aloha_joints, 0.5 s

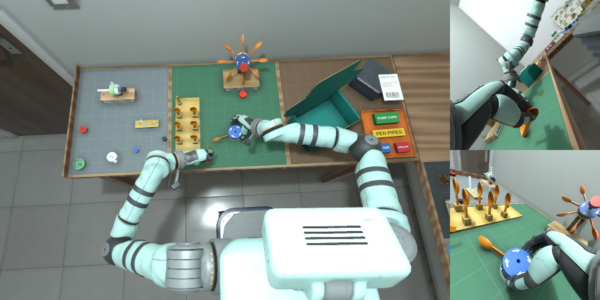R joints 72 30 -72 95 59 -59 92, 498 86 30, -14 37 -92, 94 35 0, 49, tips 13 6 104, 18 69 105, 3 67 105. L joints 7 54 -4 125 114 -66 -27, 381 195 75, 14 -40 -91, -31 85 -42, 0, tips 12 -32 104, 18 -41 105, 3 -42 105. Torso joints 225. Base. Camera 161 147 967, 27 -1 -96, -5 -100 0
[0.114, 0.939, -0.064, 2.180, 1.997, -1.160, -0.468, 0.00, 0.012, -0.032, 0.104, 0.018, -0.041, 0.105, 0.003, -0.042, 0.105, 1.259, 0.520, -1.255, 1.659, 1.022, -1.032, 1.597, 0.61, 0.013, 0.006, 0.104, 0.018, 0.069, 0.105, 0.003, 0.067, 0.105, 0.225, 0.000, 0.000, 0.000]

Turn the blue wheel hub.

[0.251, 0.862, -0.201, 2.184, 1.900, -1.334, -0.821, 0.00, 0.014, -0.044, 0.100, 0.017, -0.034, 0.103, 0.004, -0.039, 0.104, 1.258, 0.520, -1.255, 1.659, 1.021, -1.031, 1.597, 0.43, 0.014, 0.017, 0.104, 0.018, 0.061, 0.104, 0.003, 0.064, 0.104, 0.225, 0.000, 0.000, 0.000]
